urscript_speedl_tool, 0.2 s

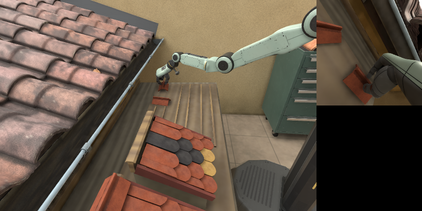R -24 610 1233, 0 94 35, -100 -2 5, 9, tips 19 36 149, 21 76 150, 8 52 89, -13 48 80. Base. Camera 1468, -6 55 83, 99 10 0

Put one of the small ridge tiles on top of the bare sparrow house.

speedl(in_tool([0.002, 0.000, 0.004, 0.00, 0.00, 0.00]), a=5)
rq_move(234)
set_thumb([0.000, 0.000, 0.000])
set_index([0.000, 0.000, 0.000])
set_middle([0.000, 0.000, 0.000])
set_ring([0.000, 0.000, 0.000])
set_base([0.000, 0.000, 0.00])
